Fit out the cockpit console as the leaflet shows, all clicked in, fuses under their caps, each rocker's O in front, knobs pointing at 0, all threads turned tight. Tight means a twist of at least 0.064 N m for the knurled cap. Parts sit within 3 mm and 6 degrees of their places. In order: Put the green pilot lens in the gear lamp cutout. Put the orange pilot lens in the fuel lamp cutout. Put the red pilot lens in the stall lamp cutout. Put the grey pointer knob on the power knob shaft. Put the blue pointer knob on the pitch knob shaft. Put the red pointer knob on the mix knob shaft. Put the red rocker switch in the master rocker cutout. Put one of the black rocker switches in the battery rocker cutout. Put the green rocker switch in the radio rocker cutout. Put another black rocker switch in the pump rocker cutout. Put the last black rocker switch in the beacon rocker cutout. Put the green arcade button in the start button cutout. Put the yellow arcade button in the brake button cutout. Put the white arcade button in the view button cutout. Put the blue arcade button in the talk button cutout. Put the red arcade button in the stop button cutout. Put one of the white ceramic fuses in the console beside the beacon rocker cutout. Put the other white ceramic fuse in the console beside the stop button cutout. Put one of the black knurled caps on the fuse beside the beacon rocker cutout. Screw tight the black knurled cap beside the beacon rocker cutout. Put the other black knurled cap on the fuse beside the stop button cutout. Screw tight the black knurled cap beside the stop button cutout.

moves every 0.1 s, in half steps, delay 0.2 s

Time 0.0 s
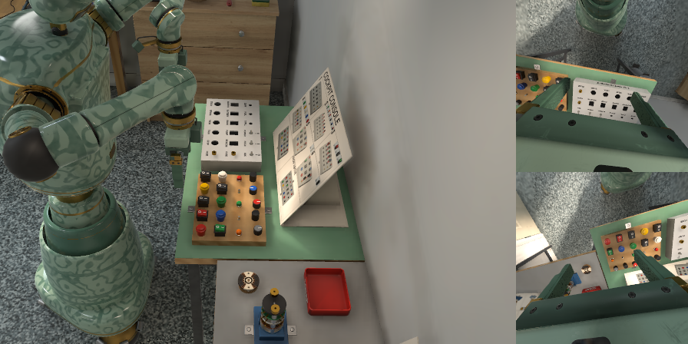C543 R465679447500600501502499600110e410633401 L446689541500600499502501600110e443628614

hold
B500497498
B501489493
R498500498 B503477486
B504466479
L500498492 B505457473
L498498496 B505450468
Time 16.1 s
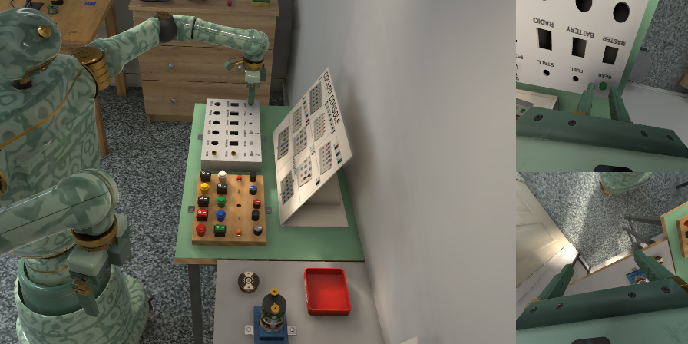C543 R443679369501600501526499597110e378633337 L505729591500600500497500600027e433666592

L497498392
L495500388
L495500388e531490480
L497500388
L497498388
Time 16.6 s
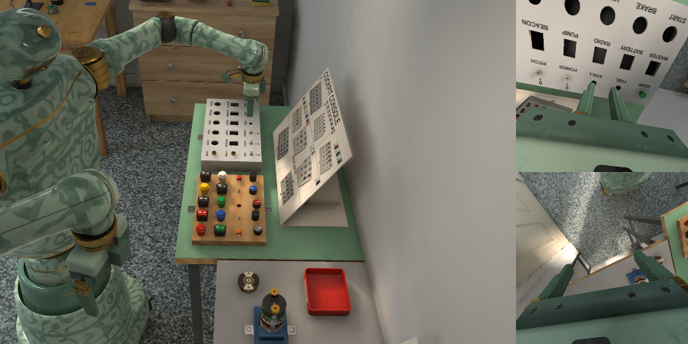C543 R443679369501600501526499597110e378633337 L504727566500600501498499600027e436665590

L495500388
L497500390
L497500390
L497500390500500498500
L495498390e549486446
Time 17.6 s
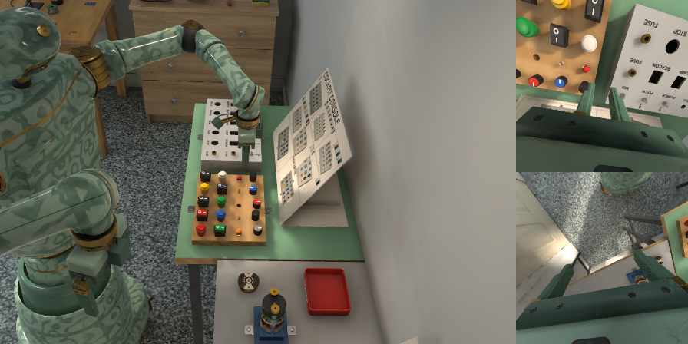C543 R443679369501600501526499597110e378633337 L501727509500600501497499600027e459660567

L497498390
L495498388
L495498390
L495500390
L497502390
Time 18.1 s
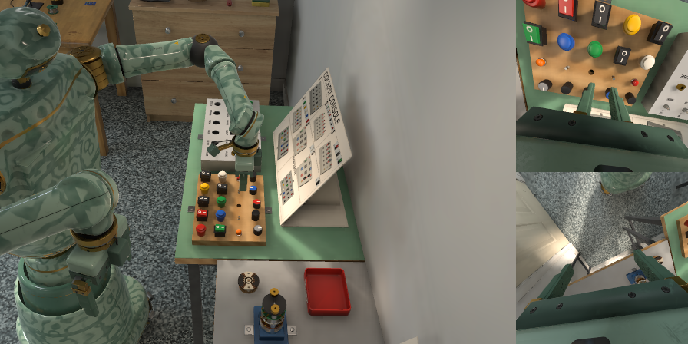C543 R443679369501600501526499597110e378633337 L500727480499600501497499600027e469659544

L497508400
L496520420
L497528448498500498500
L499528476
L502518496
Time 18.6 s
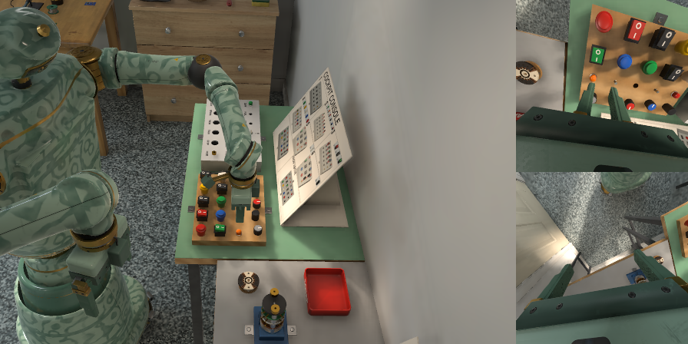C543 R443679369501600501526499597110e378633337 L498729453499600501497499600027e472661519

L500508502
L500502502
hold
hold
hold
L498512500
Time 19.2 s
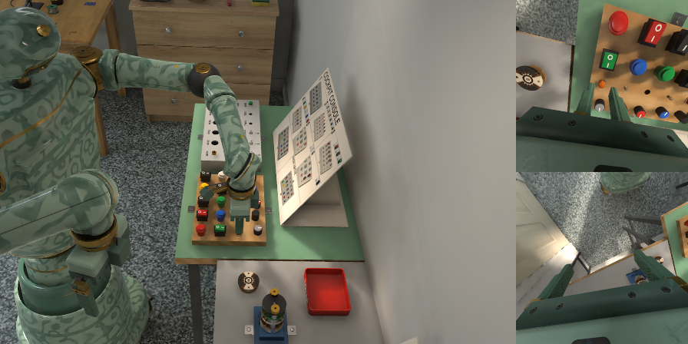C543 R443679369501600501526499597110e378633337 L498734450500600500497500600027e472664516

L498526500
L498530500
L498526500
L498516500
hold
hold
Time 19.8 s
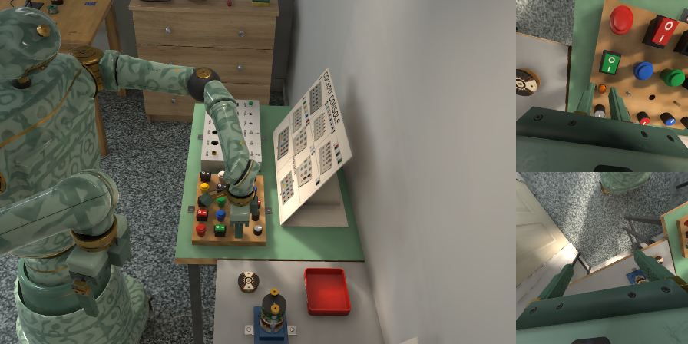C543 R443679369501600501526499597110e378633337 L498739450500600500497500600027e472668516

hold
hold
L500500502500500500473
hold
L500500500
hold
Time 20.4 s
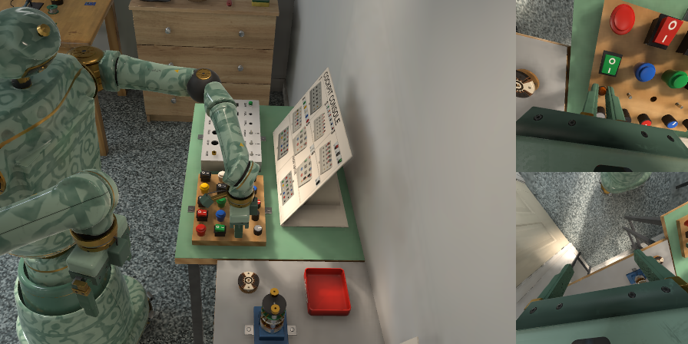C543 R443679369501600501526499597110e378633337 L498740450500600500497500600013e472668516

L500488500
L498466500
L498446508
L501434520
L502440544
L502456574
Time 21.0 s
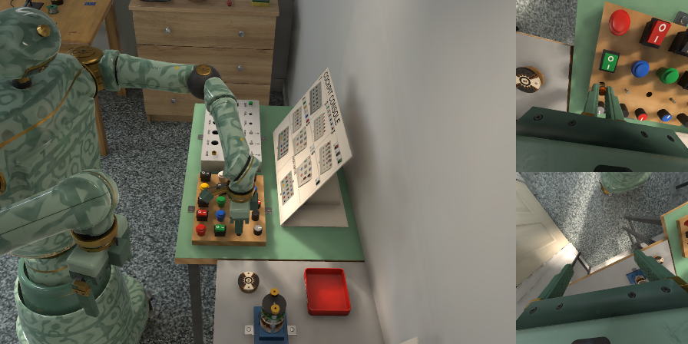C543 R443679369501600501526499597110e378633337 L498734451500600500497500600013e472665517

L503474598
L503488610
L504498614
L504500614
L504500616
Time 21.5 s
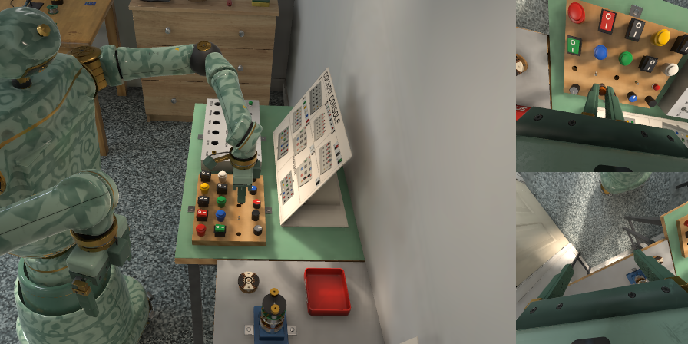C543 R443679369501600501526499597110e378633337 L499724470500600499497501600013e471658536

L504500616
L504500614
L504500614
L504500614
L503500612
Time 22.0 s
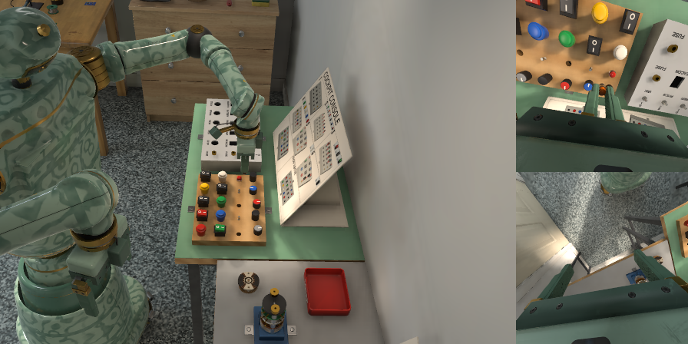C543 R443679369501600501526499597110e378633337 L501724499500600499497501600013e463659561

L501500612
L502500614502500502500
L504498614
L503498612
L503500612
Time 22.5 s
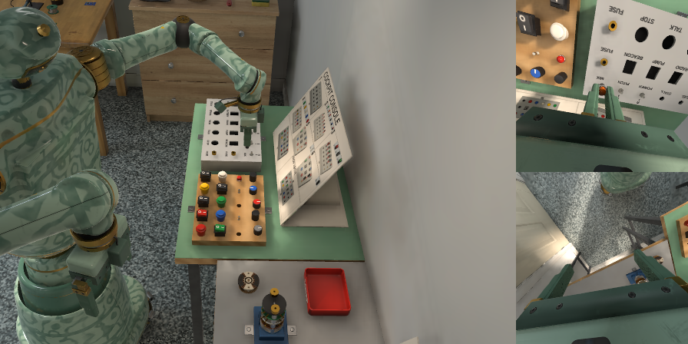C543 R443679369501600501526499597110e378633337 L502724529500600500498500600013e450662579

L503500612
L504500614500500500500
L504498614
L503500606
L502504590
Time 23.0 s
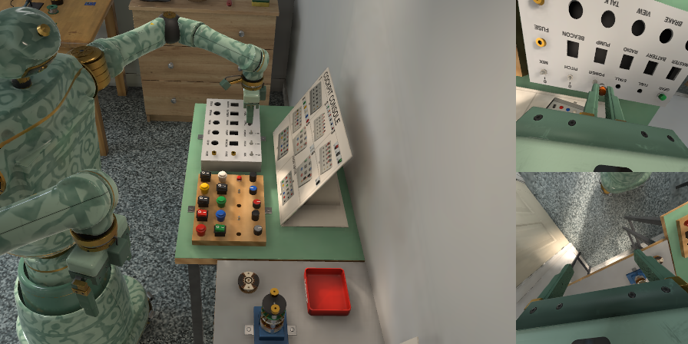C543 R443679369501600501526499597110e378633337 L504724558500600500498500600013e438664588

L501508564
L502514534
L501514512
L500508502
hold
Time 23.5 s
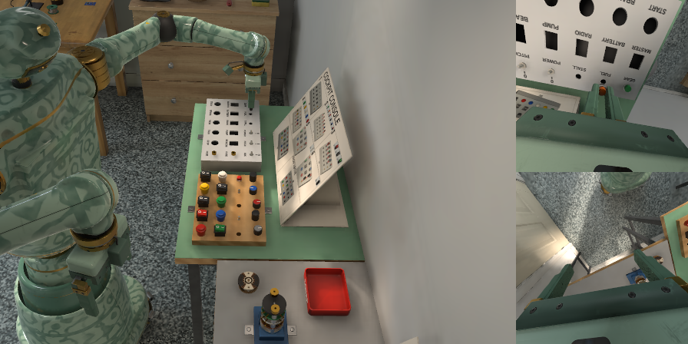C543 R443679369501600501526499597110e378633337 L506726579500600500498500600013e434665591

hold
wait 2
L498502500
L498508500
L498518500
L498524500
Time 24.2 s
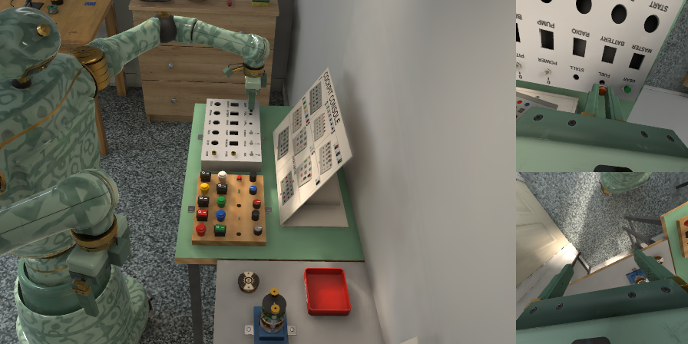C543 R443679369501600501526499597110e378633337 L506728579500600500498500600013e434665591

L498528500e506498498
L498526502
L500522502
L498520500
L498524500
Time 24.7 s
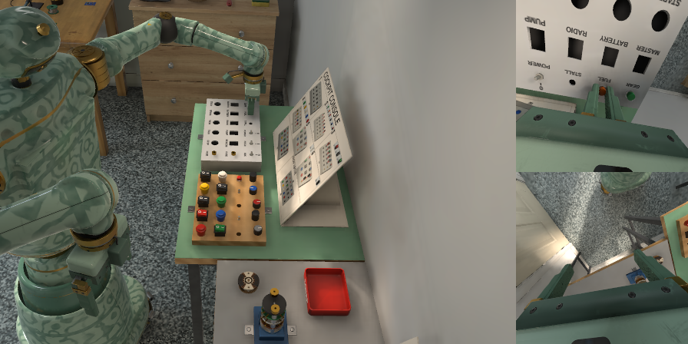C543 R443679369501600501526499597110e378633337 L505734579500600500498500600013e435666591

L498528500
L500520502
L498512502
L500504502
L500496500
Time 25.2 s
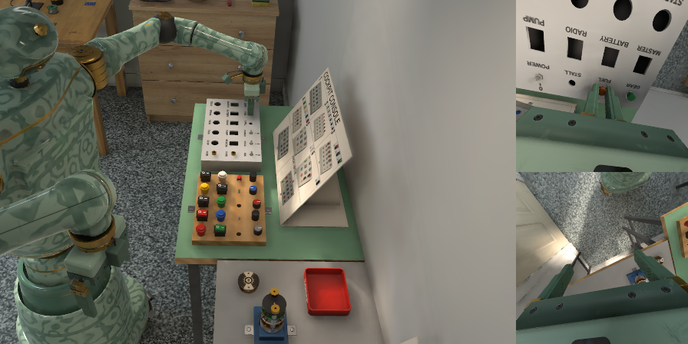C543 R442679369501600501526499597110e378633337 L505734579501600500498500600013e435666591

L500494500
hold
hold
L500494500500500500514
hold
hold
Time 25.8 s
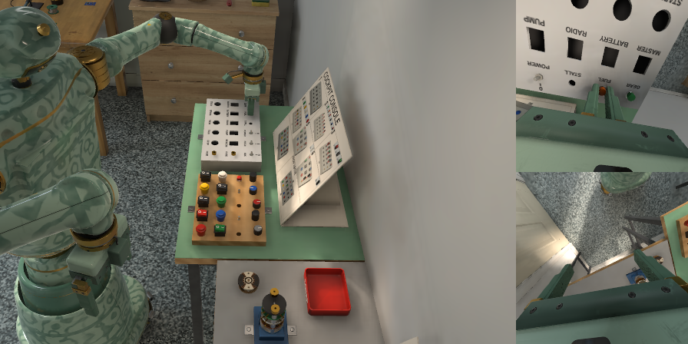C543 R443679369501600501526499597110e378633337 L505734579500600500498500600013e435666591

hold
L498496500
L498480500
L498466492
L496468462
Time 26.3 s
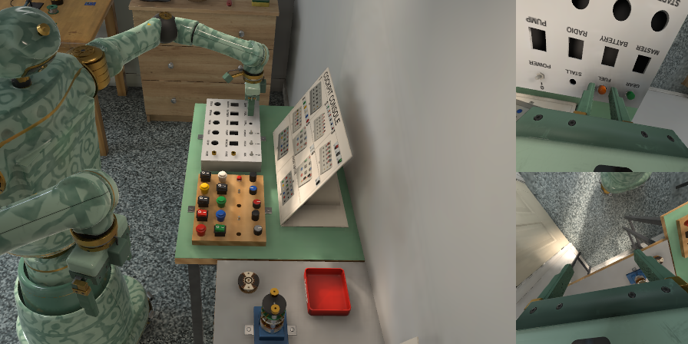C543 R443679369501600501526499597110e378633337 L505733579500600500498500600027e435666591

L495482430
L493492402
L491498390
L488500386
L490500384e541490472
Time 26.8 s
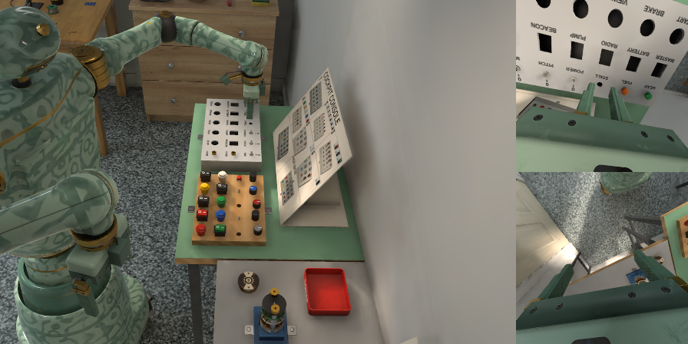C543 R443679369501600501526499597110e378633337 L504727563500600500498500600027e436665590

L490498384500500500500
L490498384
L488500384
L488500386
L490500386
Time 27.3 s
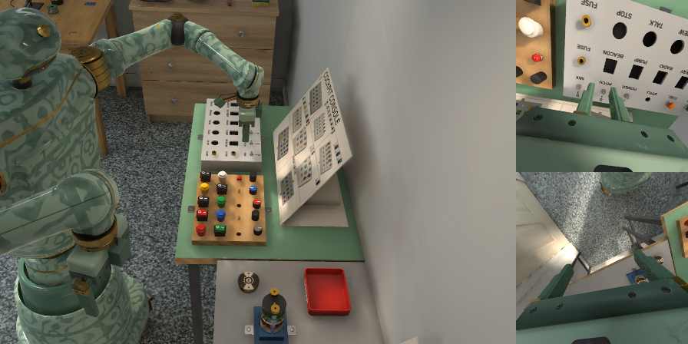C543 R443679369501600501526499597110e378633337 L501727533500600501498499600027e446663583

L491502388
L491514402
L492524424
L496528458
L497524484
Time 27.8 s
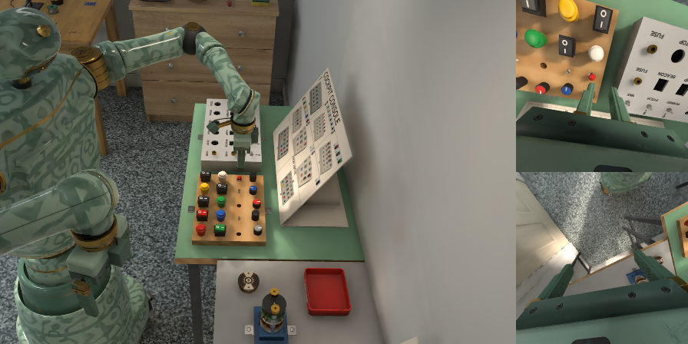C543 R443679369501600501526499597110e378633337 L498729506500600501498499600027e459662567

L498516498
hold
hold
hold
hold
L500512502
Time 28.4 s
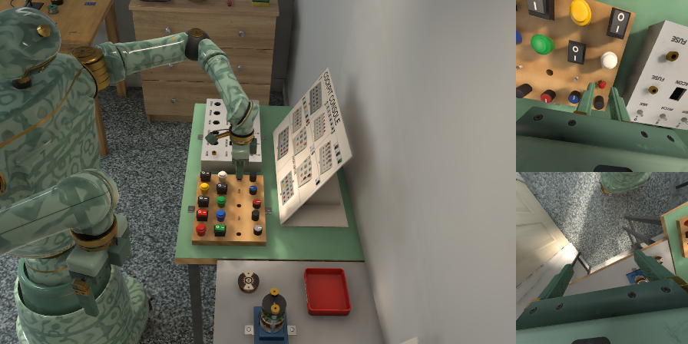C543 R443679369501600501526499597110e378633337 L497734502499600500498500600027e462664563

L500526502
L500532500
L500526500
L498514500
L498506500
hold
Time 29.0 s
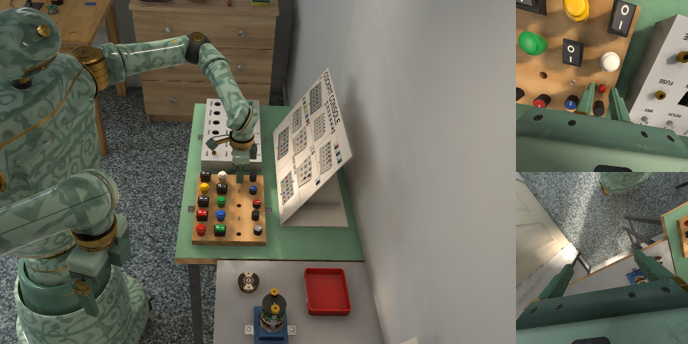C543 R443679369501600501526499597110e378633337 L498739502499600500498500600027e462667563

hold
hold
L498498502500500498473
hold
hold
L500502500
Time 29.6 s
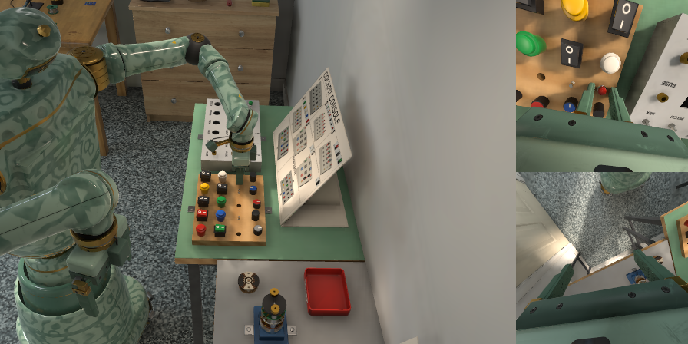C543 R443679369501600501526499597110e378633337 L497740502500600500498500600022e462667563

L500490500
L500472500e500478500
L500450504
L501432512
L504436532500500502500
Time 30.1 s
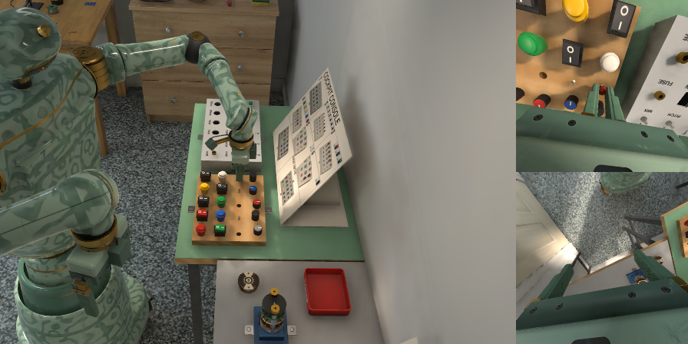C543 R443679369500600501526499597110e378633337 L497738502500600500498500600013e462665563

L507452564
L510474588
L509490602
L511498606
L511500608
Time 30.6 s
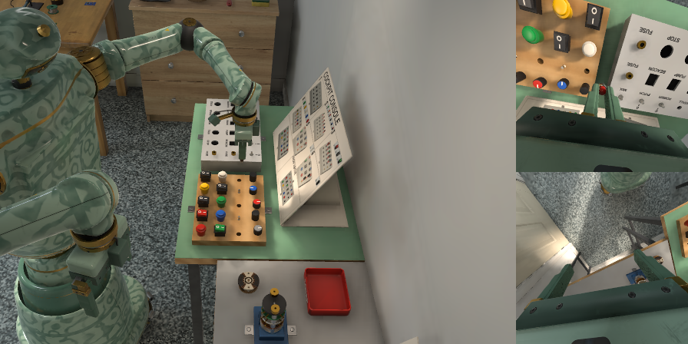C543 R443679369501600501526499597110e378633337 L499724514500600500498500600013e456660572

L511498608
L511498606
L511500606
L511500606
L509502598
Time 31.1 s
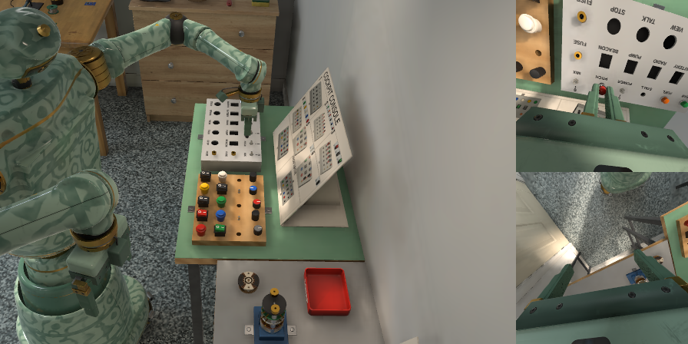C543 R443679369501600501526499597110e378633337 L503724541500600500498500600013e444662584

L508502582
L505508556
L503514528
L500514510
L500508502
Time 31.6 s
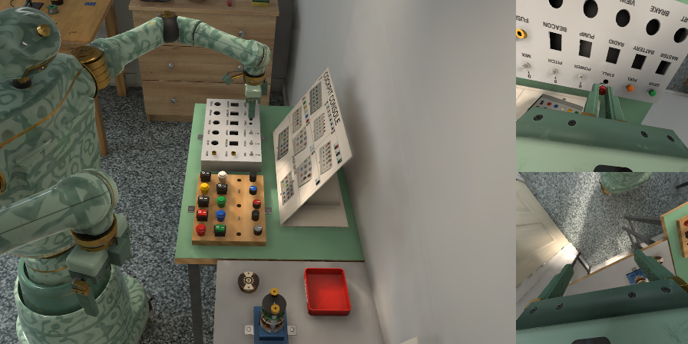C543 R443679369501600501526499597110e378633337 L506725564500600500498500600013e438664589

hold
hold
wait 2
L498502500
L498508500
L498516500
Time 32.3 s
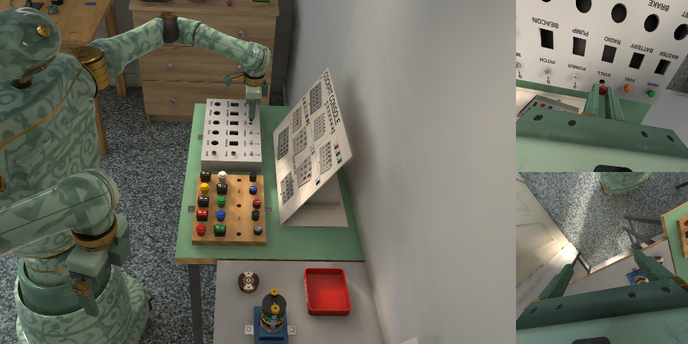C543 R443679369501600501526499597110e378633337 L506727565500600500498500600013e437665589

L498524500
L498528500
L500528500
L500524500
L498520500
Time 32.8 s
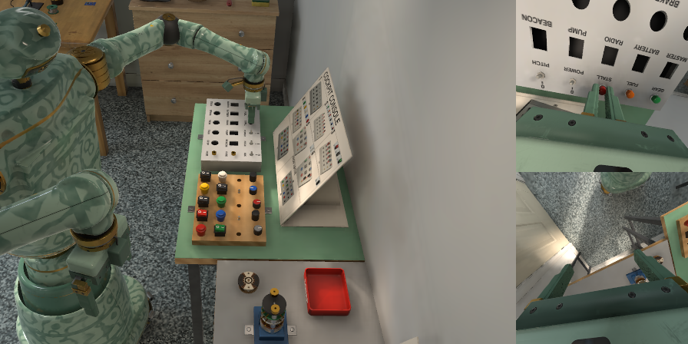C543 R443679369501600501526499597110e378633337 L506733565500600500498500600013e438666589

L500524500
L500526500
L498520500
L498512500
L500504500
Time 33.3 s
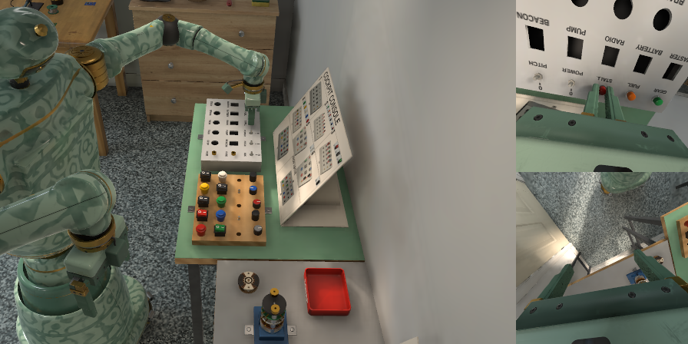C543 R442679369501600501526499597110e378633337 L506734565501600501497499600013e438666589

L500496500
L500494500
hold
hold
L500494500500500500522
hold
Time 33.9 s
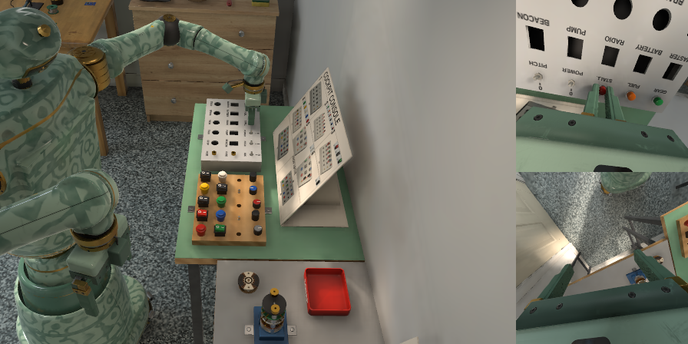C543 R443679369501600501526499597110e378633337 L506734565500600500498500600013e438666589

hold
hold
L498496500
L498482498
L500466492
L502468462e514484491
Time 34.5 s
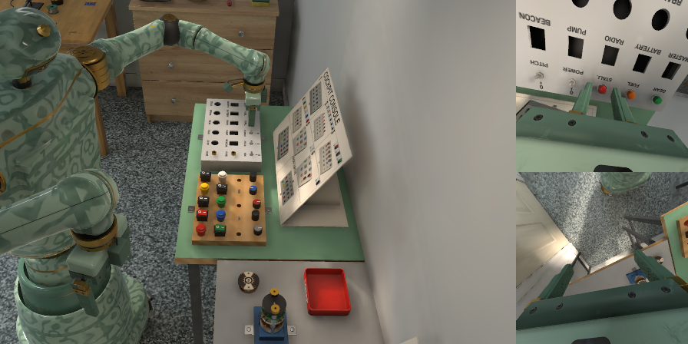C543 R443679369501600501526499597110e378633337 L506733565500600500498500600035e438666589

L504480428
L507492402
L507498390
L506500386
L506500386
